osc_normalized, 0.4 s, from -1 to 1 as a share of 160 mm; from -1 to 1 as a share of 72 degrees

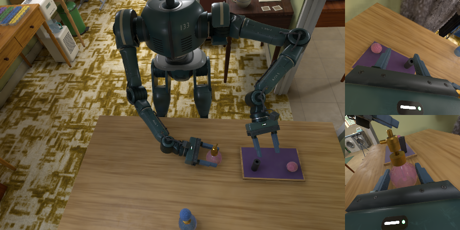R 556 183 41, 16 97 -20, 99 -16 0, 66. L 573 379 124, 79 22 -57, 27 -96 1, 60. Base. Camera 1007 136 956, -59 -13 -80, -7 99 -11

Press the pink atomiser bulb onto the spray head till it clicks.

[0.000, 0.000, 0.000, 0.000, 0.000, 0.000, -0.02, 0.043, 0.458, -0.174, -0.001, -0.007, 0.112, -0.09, 0.000, 0.000, 0.000]
